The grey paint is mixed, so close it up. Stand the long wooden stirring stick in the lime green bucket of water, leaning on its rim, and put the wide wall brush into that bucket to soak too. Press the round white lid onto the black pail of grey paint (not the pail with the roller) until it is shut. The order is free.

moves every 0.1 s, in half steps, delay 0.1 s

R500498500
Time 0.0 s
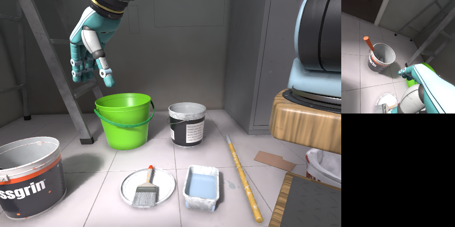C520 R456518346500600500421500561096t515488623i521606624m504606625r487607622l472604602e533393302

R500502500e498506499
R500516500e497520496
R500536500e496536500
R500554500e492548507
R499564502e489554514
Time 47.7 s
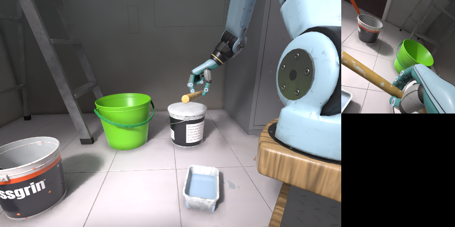C520 R523547437493599485405498530019t515529624i523563625m506563625r490542559l479540553e551427375

R381422533484512514500t502519494i499491497r500501498
R379430534483512516500t502517495r500501498
R376440535482512518500t501515495i499492497m500493497r500501498l500501499
R374448534481514520500t501513496i499493498m500494498
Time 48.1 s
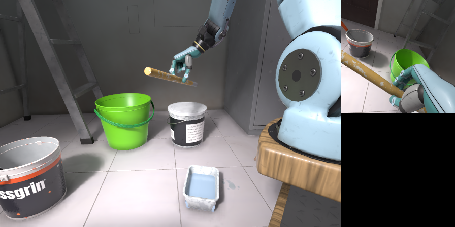C520 R503533442484596477407494537018t515530624i524563625m506563625r490543557l478541552e545427374

R372454535480514519500
R372458535479512521500
R369460536481512522500t501513497
R369462536481512522500t501512497e454542535
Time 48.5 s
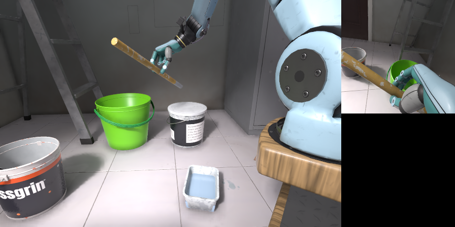C520 R481525448472590467411489545018t515530624i524563625m506563625r490543556l478542551e539431378

R369462536481510522500i499494498
R369464536481510522500t501511497m499495498
R369464536481508522500
R367464535480506523500t501510497i500495499
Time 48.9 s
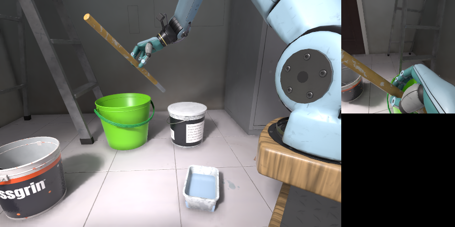C520 R458519454460582459416484551018t515530624i523563625m506563625r490543556l478542551e531439385

R371466537481504524500
R372468535481502524500
R387472531485502522500
R407476526487500518500m500496498
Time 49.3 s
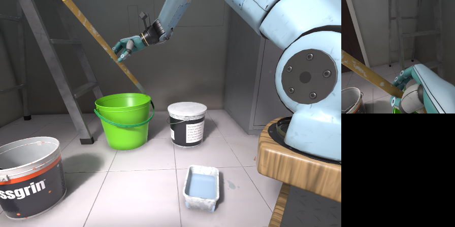C520 R435514460449571451419480556018t515529624i524563626m506563625r490543556l478542551e523451392

R438482517491500513500
R469490509
hold
hold
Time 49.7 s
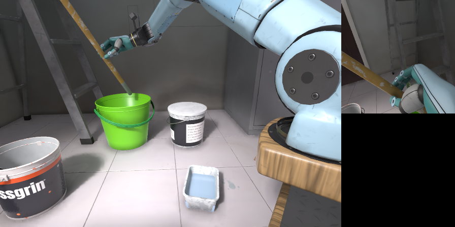C520 R422511464443563447421477557018t515529624i524563626m506563625r490543556l478542551e518461397

Rt502511497i499494498m500495498
Rt502512497
R500500500
R501524503
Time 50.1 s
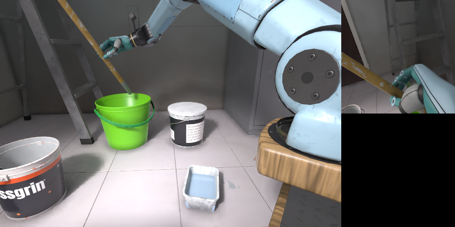C520 R422511464443562447421476557018t515529624i524562625m506563625r490543556l478542551e518461397

R502556505
R503594508e490546520
R502618510
R504630511
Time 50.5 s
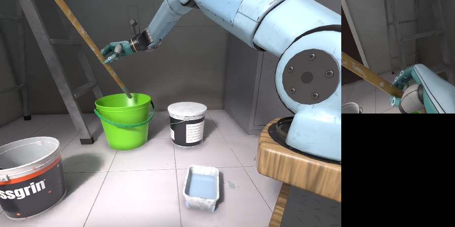C520 R422518465443562447421476557018t515529624i524562625m506563625r490543556l478542551e517465399

R503634512500502500500
R504636511
R504634511501502498500
R504626511
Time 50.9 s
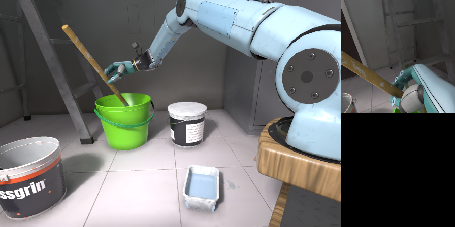C520 R422541467442562447422476557018t515529624i524562625m506563625r490543556l478542551e516478404

R502612510
R501590507
R501568503
R501550503
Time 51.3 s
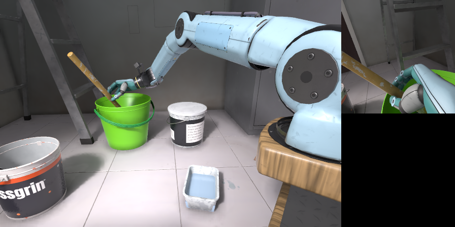C520 R423562468443563447422477557018t515529624i524562625m506563625r490543556l478542551e515493408

R502544501
R502540501
R501536498e492534503
R500524500e492524498
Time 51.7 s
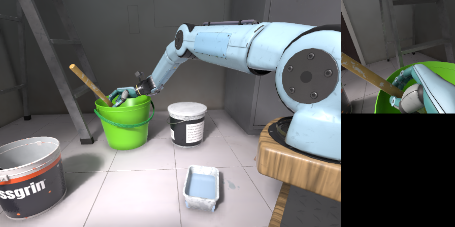C520 R423571469443563447422477558018t515529624i524562625m506563625r490543556l478542551e515500409

hold
hold
hold
hold
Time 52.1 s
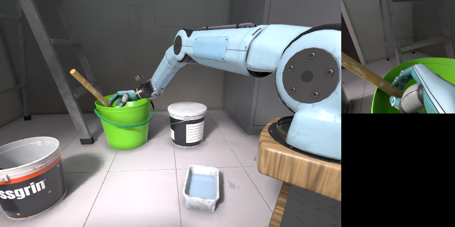C520 R423574469443563447422477558018t515529624i524562625m506563625r490543556l478542551e514503409

Rt501507498i499497499m500497499
Rt499500500i500499500m500499500
Rt500499500i500501500m500501500
hold
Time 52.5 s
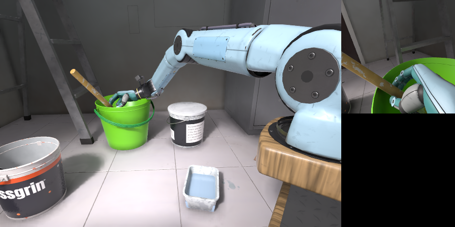C520 R423574469443563447422477558019t515529624i524563625m506563625r490543556l478542551e514503409

Rt501500500i500501500m500502500
Rt500499500i500502500
Rt501495500i500505500m500505500r500500501
Rt500492500i500509500m500508500r500498504l500500503
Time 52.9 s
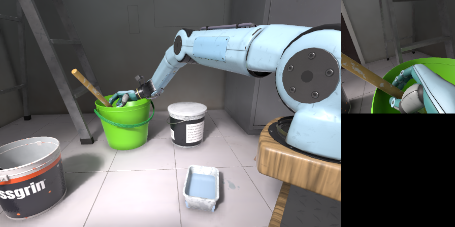C520 R423574469443563447422477558022t515527624i524564625m506565625r490543556l478542551e514503409

Rt500494500r500499504l501498505
Rr500497504l501497504
Rr500498504l501498504
Rl500498503
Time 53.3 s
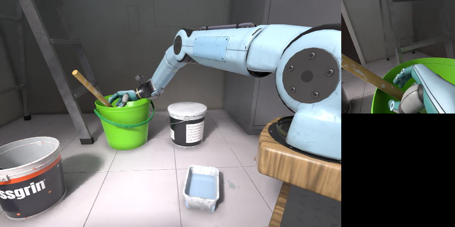C520 R423574469443563447422477558037t515521624i524573626m506573625r490541561l479540555e514503409

R510486507
R525466521r500500502l500500502
R541436538
R551406547r500500502
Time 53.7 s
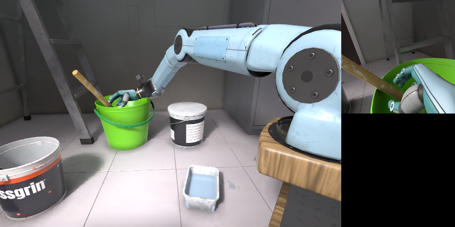C520 R424573470443563447422477558038t515520624i524573626m506573625r490539564l478538558e515503410

R549386546r500501501
R543374539r500501501
R534382530
R523402520498500499500
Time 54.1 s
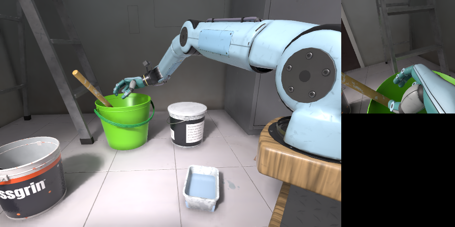C520 R432556478443563448422477558038t515520624i524573626m506573625r490540566l479539559e520496411

R516434512
R508462506
hold
hold
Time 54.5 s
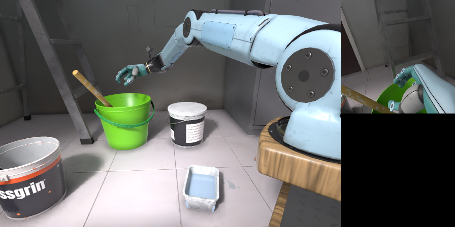C520 R436543481443563447422478558038t515520624i524573626m506573625r490540566l479539559e522490410

R501496498
hold
hold
hold
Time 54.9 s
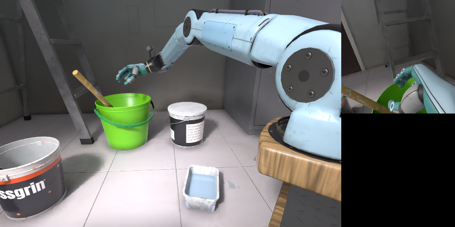C520 R436543481443563447422478558038t515520624i524573626m506573625r490540566l479539559e522490410

hold
hold
hold
hold
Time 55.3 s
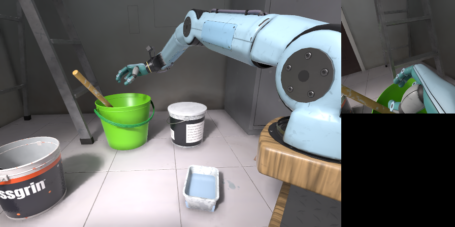C520 R436543481443563447422478558038t515520624i524573626m506573625r490540566l479539559e522490410

hold
hold
hold
hold
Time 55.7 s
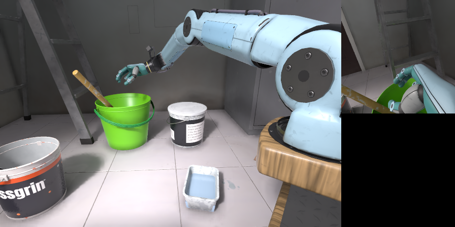C520 R436543481443563447422478558038t515520624i524573626m506573625r490540566l479539559e522490410

hold
hold
hold
hold
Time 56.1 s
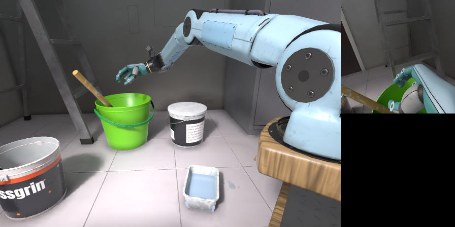C520 R436543481443563447422478558038t515520624i524573626m506573625r490540566l479539559e522490410

done
